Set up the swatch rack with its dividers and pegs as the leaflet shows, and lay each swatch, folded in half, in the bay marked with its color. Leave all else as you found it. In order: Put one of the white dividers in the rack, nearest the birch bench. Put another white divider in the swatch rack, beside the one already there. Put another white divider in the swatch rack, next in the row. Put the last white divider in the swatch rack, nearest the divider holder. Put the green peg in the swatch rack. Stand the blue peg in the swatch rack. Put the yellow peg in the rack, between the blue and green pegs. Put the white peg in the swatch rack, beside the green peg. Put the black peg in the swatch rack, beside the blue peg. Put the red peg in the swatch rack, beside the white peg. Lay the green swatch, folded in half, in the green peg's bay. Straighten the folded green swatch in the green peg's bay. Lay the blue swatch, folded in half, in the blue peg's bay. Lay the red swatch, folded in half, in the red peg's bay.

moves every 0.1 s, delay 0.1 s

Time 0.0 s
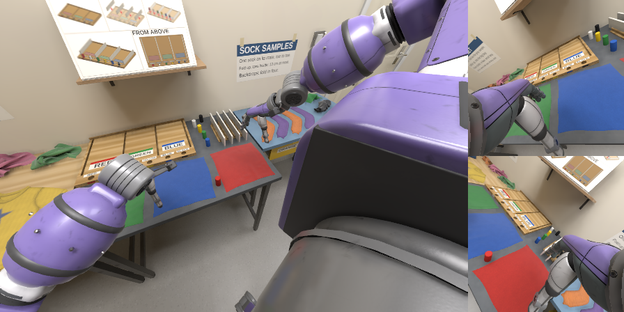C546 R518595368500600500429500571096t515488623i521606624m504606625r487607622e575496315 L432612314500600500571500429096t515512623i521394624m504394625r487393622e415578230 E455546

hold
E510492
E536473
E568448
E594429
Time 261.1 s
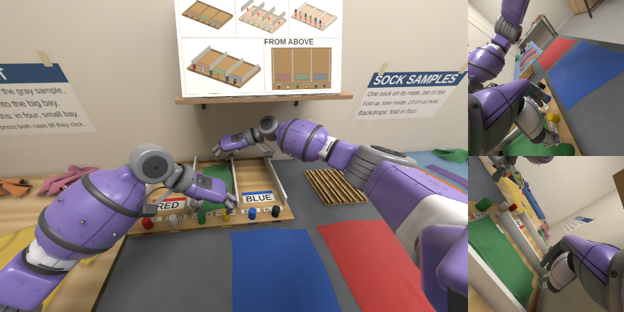C536 R484596375463586535408469477021t515529624i524564626m506565625r490540566e572557312 L481596312498599517400500490065t515493624i523413625m506413626r490460566e414574252 E472536

L497510459491500499500
L497511460491500499500
L498509468493500499500
L499507477495500499500
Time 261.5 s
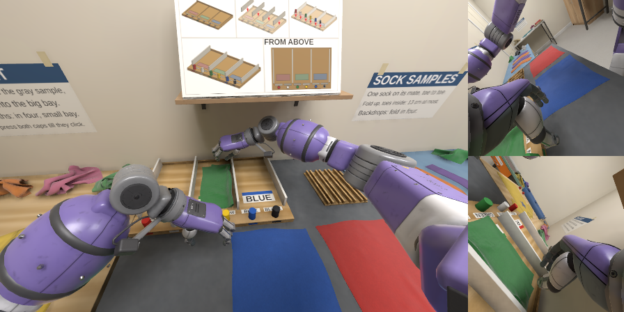C536 R484596375462586535408469477021t515529624i524564626m506565625r490540566e572557312 L479600294500600504401500490066t515494624i523413625m506413626r490460566e408578243 E472536

L499504488
hold
L500500500
hold
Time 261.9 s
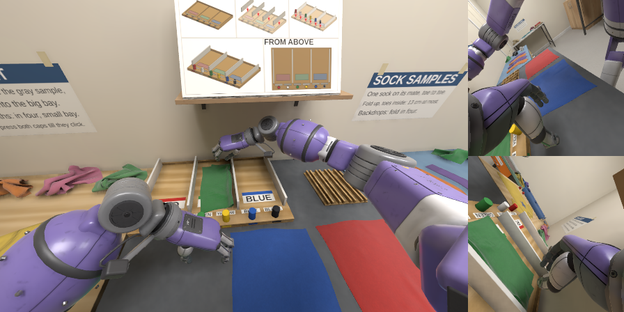C536 R484596375463586535408469477021t515529624i524564626m506565625r490540566e572557312 L479602287501600500401500490066t515494624i523413625m506413626r490460566e406580239 E472536

hold
Rt504502500i500505500m500501500
Rt527513497i502526500m500512503r500499507
Rt545532485i503552492m500545503r498508533
Rt545549469i502561480m499566493r495549553
Rt521556458i501551473m498568476r492593532
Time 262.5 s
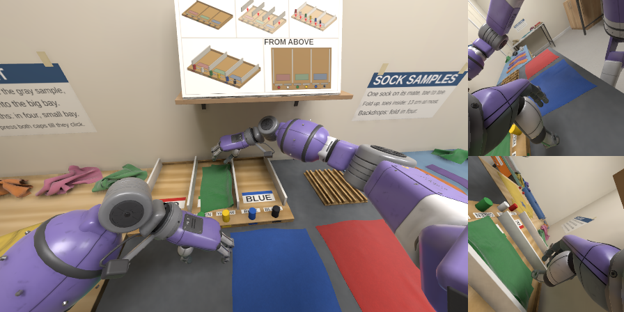C536 R484596375463586535408469477031t542541622i526591626m506581630r490539577e572557312 L479602287501600500401500490066t515494624i523413625m506413626r490460566e406580239 E472536

Rt496546463i500527480m498541477r494590501
Rt488527477i500511489r499553481
Rt493509493i499499500m500503497
Rt498494505i493478518m499483511r501495504
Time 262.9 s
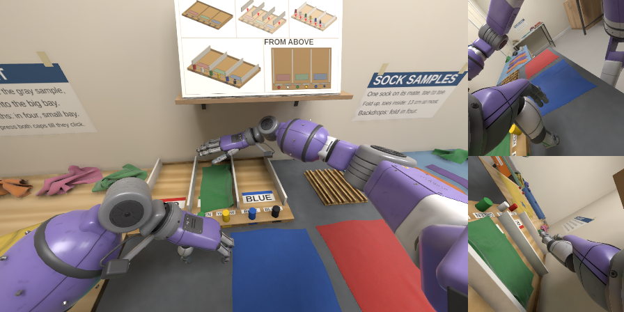C536 R484596375463586535408469477029t561600576i527641600m504648607r482635606e572557312 L479602287501600500401500490066t515494624i523413625m506413626r490460566e406580239 E472536

Rt495479512i490444529m499430516r502455517
Rt484465512i493419522m501402483r505413498
Rt471457502i498430507m503421456r506415460
Rt471463494i500460497m503465453r505451447
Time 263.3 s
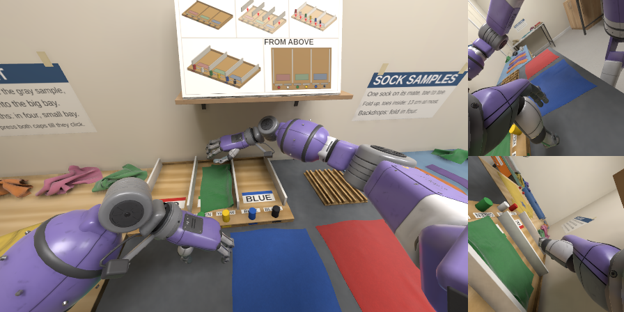C536 R484596375463586535408469477000t552583587i517589628m504578621r485589620e572557312 L479602287501600500401501490066t515494624i523413625m506413626r490460566e406580239 E472536

Rt481477494i500487497
Rt491491496m500499493
Rt497497497i500497499r500500497
R500501501499502500500t497498498i500497499
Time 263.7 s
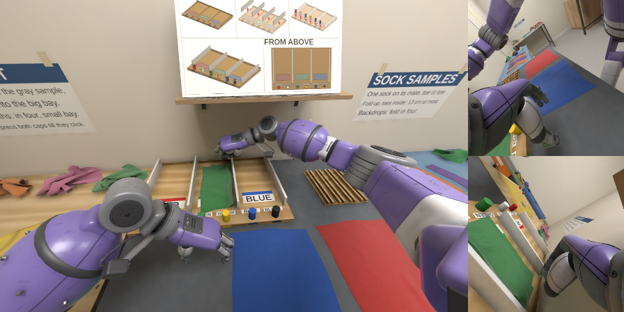C536 R484596375463586535408469477000t524546583i517551625m506543575r490540567e572557312 L479602287501600500401500490066t515494624i523413625m506413626r490460566e406580239 E472536

R498501501499505500500
R496501502499508499500
R495501503499512498500t499500499
R494502503498515498500
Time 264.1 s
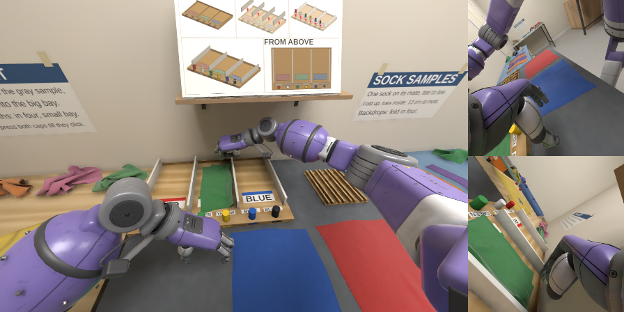C536 R483596376465587536406469484000t522544581i517547624m506543574r490540566e572556312 L479602287500600500401500490066t515494624i523413625m506413626r490460566e406580239 E472536

R493502503498516499500e502487503
R493502503499515499500
R494502503498515499500
R493502503498515499500
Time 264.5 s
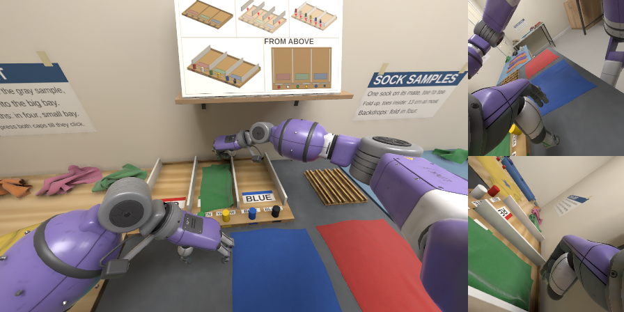C536 R481597378477588541404472506000t521544580i517547624m506543574r490540566e573551313 L479602287500600500401500490066t515494624i523413625m506413626r490460566e406580240 E472536

R492502503498515499500
R493502503498515498500
R494501504499515498500
R493502504499515500500
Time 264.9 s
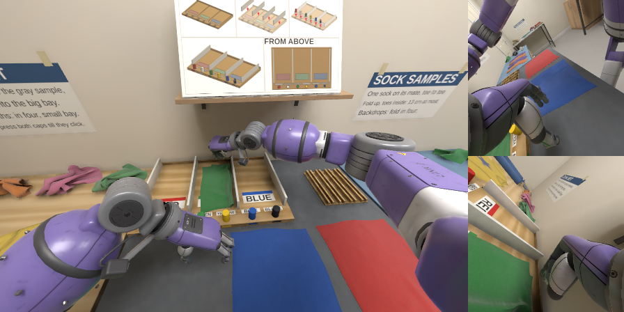C536 R478598379488590542408474528000t521544580i517547624m506543574r490540566e569551315 L479602287500600500401500490066t515494624i523413625m506413626r490460566e406580240 E472536

R494503505499516502500
R495503506499515504500
R496503506499514505500
R497504506500514506500
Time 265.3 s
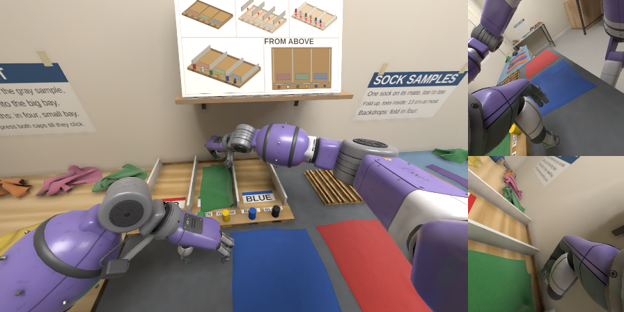C536 R476599381495591542417473549000t521544580i517547624m506543574r490540566e565555315 L479602287500600500401500490066t515494624i523413625m506413626r490460566e406580240 E472536

R497504506500514506500e492510499
R496505506500514506500
R496504506500514507500
R496504506500514507500
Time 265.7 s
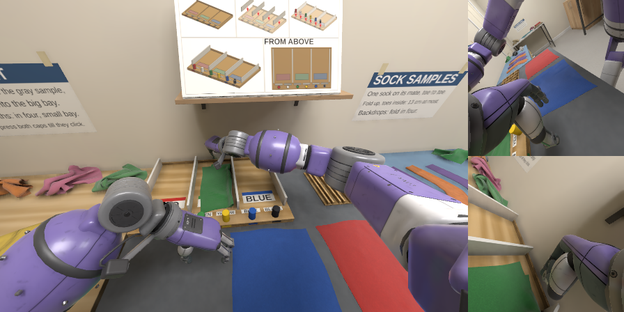C536 R474601384496591542432466566000t521544580i517547624m506543574r490540566e561560315 L479602287500600500401500490066t515494624i523413625m506413626r490460566e406580240 E472536

R496504506500514506500
R496504506500514506500
R496505506500514506500
R496508507500513506500
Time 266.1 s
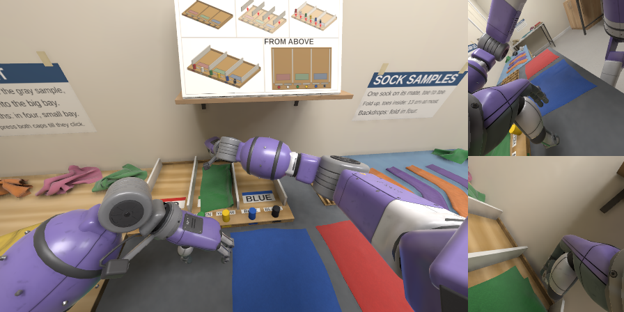C536 R473603386495590542451461578000t521544580i517547624m506543574r490540566e555566314 L479602287500600500401500490066t515494624i523413625m506413626r490460566e406580240 E472536

R496513509500513506500
R497517510501510504500
R498520509
R499515506
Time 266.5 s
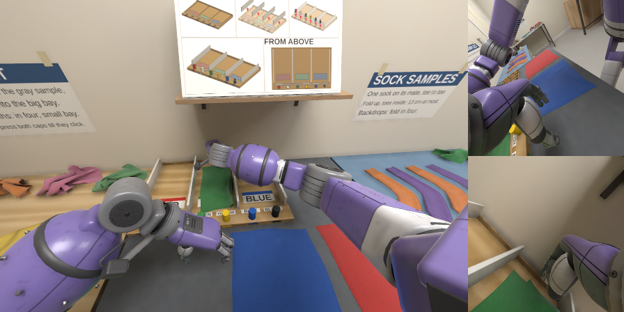C536 R471608390496590543470458586000t521544580i517547624m506543574r490540566e548571313 L479602287500600500401500490066t515494624i523413625m506413626r490460566e406580240 E472536

R500507502500500501500
hold
R500500500
hold
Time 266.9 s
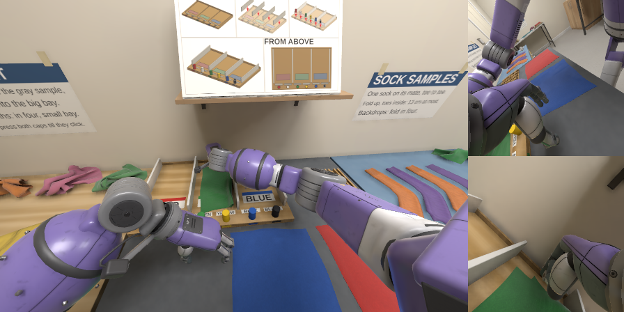C536 R471612392495590543471457586000t521544580i517547624m506543574r490540566e546573312 L479602287500600500401500490066t515494624i523413625m506413626r490460566e406580240 E472536

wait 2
R500502500e499497502
R500505500
R500507501
R500508500
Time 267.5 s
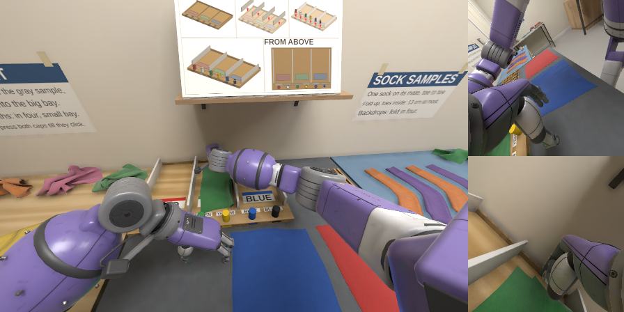C536 R471613392495590543471457586000t521544580i517547624m506543574r490540566e546572312 L479602287501600500401501490066t515494624i523413625m506413626r490460566e406580240 E472536

R500507500
R500507500
hold
hold
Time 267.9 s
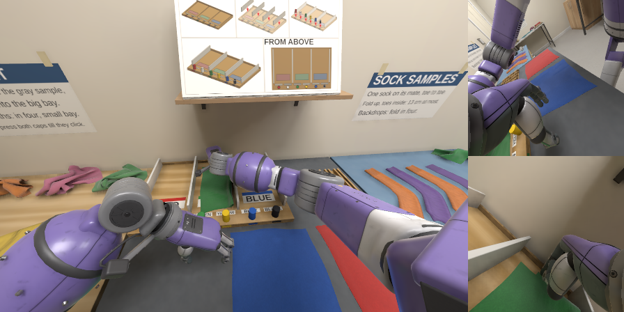C536 R471616392495590543471457586000t521544580i517547624m506543574r490540566e545573311 L479602287500600500401500490066t515494624i523413625m506413626r490460566e406580239 E472536

hold
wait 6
R500501501
hold
R500501500
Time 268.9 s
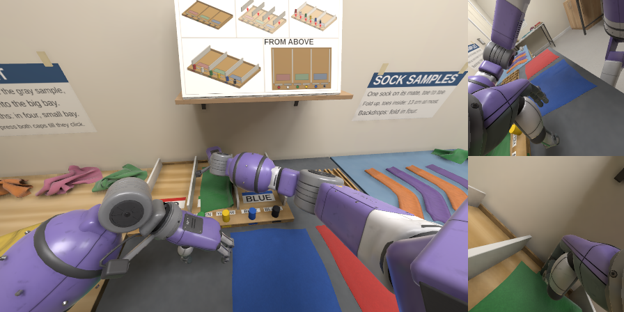C536 R471617392495590543471457586000t521544580i517547624m506543574r490540566e545574311 L479602287501600500401500490066t515494624i523413625m506413626r490460566e406580239 E472536

R500501499
R499502500
R497502500
R494501499
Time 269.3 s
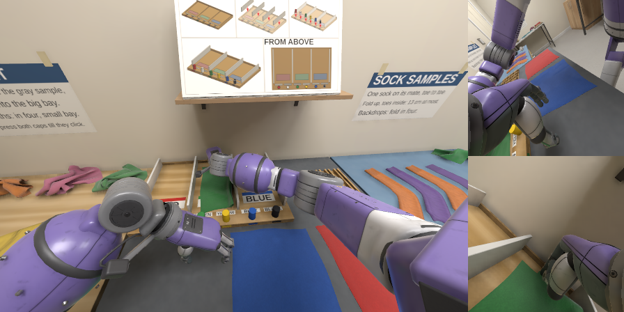C536 R471617392495590543471457586000t521544580i517547624m506543574r490540566e545574311 L479602287500600500401500490066t515494624i523413625m506413626r490460566e406580239 E472536

R494502499
R494502500i500502501
R494501499
R494502499
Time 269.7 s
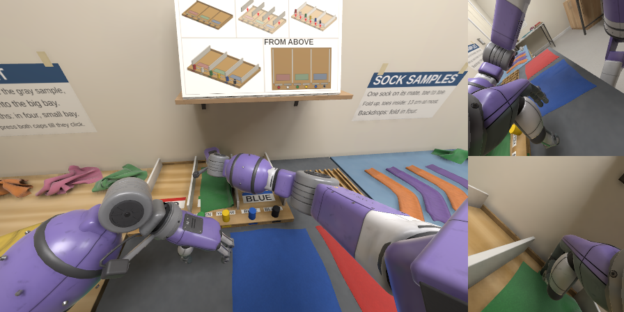C536 R468618392495590543471457586000t521544580i517547624m506543574r490540566e542574311 L479602287500600500401500490066t515494624i523413625m506413626r490460566e406580240 E472536

R495501500
R494501500
R494502499
R494501499
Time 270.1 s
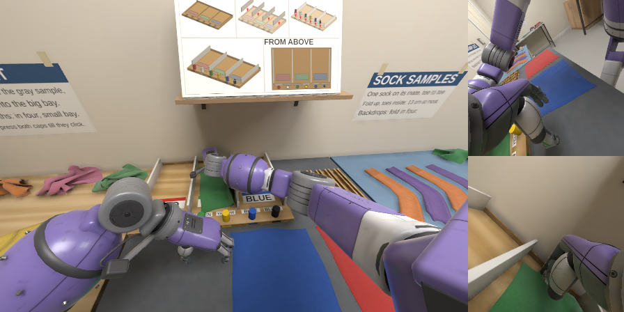C536 R466618392495590543471457586000t521544580i517549625m506543574r490540566e540574311 L479602287500600500401500490066t515494624i523413625m506413626r490460566e406580240 E472536

R494501499i500499500
R494502500
R494501500i500498499
R494501499
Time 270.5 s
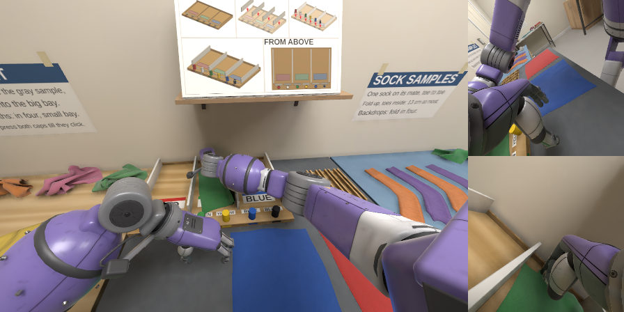C536 R463618391495590543471457586000t521544580i517549625m506543574r490540566e537574311 L479602287500600500401500490066t515494624i523413625m506413626r490460566e406580240 E472536

R495502499
R495502499
R494502499
R495501500i499502501
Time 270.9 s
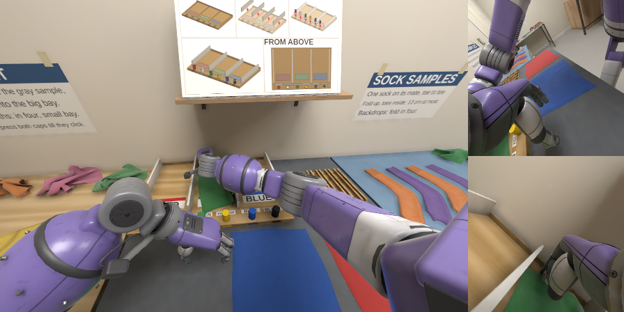C536 R461617391495590543471457586000t521544580i518546624m506543574r490540566e535575311 L479602287500600500401500490066t515494624i523413625m506413626r490460566e406580240 E472536

hold
hold
Ri499503501
Ri499503501
Ri499503501
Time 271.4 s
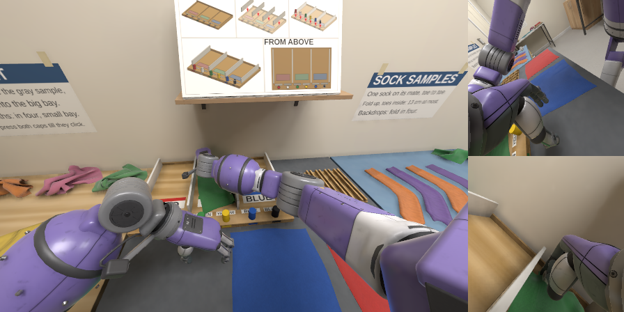C536 R460617391495590543471457586000t521544580i517547624m506543574r490540566e534574311 L479602287500600500401500490066t515494624i523413625m506413626r490460566e406580240 E472536

hold
hold
hold
R501491499500500501500
R502483497500500502500
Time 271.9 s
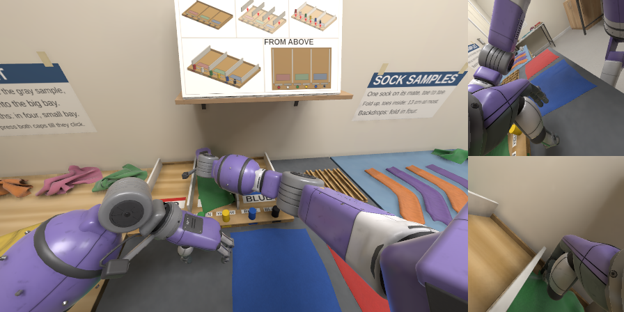C536 R460617391495590543471457586000t521544580i517549625m506543574r490540566e534574311 L479602287501600500401501490066t515494624i523413625m506413626r490460566e406580240 E472536

R503481494500500505500i500499500
R503484491499500508500
R504485491499500509500
R504487492499500508500
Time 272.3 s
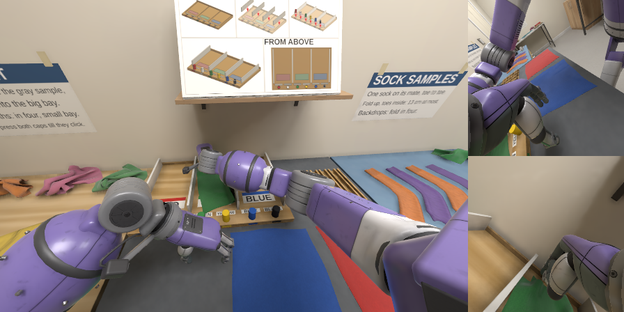C536 R461609388487589543475455586000t521544580i517548625m506543574r490540566e540574311 L479602287501600500401501490066t515494624i523413625m506413626r490460566e406580239 E472536

R502492495
R501498498
hold
hold
hold
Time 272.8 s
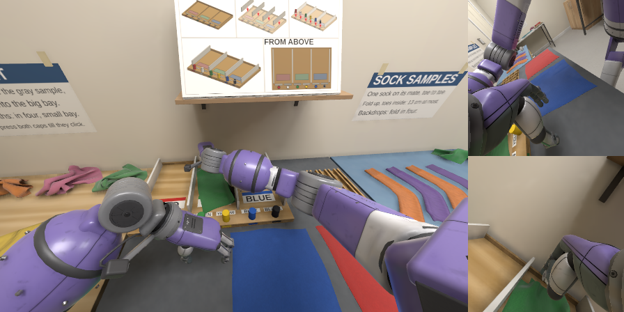C536 R461607386482589542477455586000t521544580i517548625m506543574r490540566e544575311 L479602287500600500401500490066t515494624i523413625m506413626r490460566e406580239 E472536

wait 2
R499502498500500502500
R497504496500500503500
R496507495500500504500
R494509493499500505500
R494511492499500504500
